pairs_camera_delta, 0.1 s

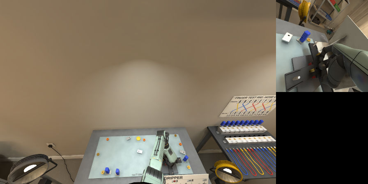R 260 590 854, -11 85 51, 66 45 -61, 5, tips 9 38 129, 35 71 130, 8 53 91, -13 49 82. Base. Camera 1068, 0 -80 -60

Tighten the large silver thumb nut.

position x=+0 y=+0 z=+0 grip=-1 thumb thumb_x=+7 thumb_y=+0 thumb_z=-1 index index_x=-6 index_y=+0 index_z=-1 middle middle_x=+0 middle_y=+0 middle_z=+0 ring ring_x=+0 ring_y=+0 ring_z=-1 | base forward=+0 left=+0 turn_left=+0.0
